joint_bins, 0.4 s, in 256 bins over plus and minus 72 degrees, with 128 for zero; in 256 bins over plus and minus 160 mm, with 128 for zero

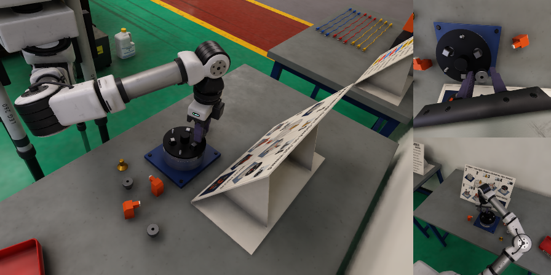R joints 28 109 -75 91 -71 103 -132, 715 183 942, 0 0 -100, -35 94 0, 35. Torso joints 467. Base. Camera 1065 -232 1467, -44 55 -71, 70 70 12

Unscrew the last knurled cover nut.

131 139 119 128 138 118 215 82 126 128 128 128
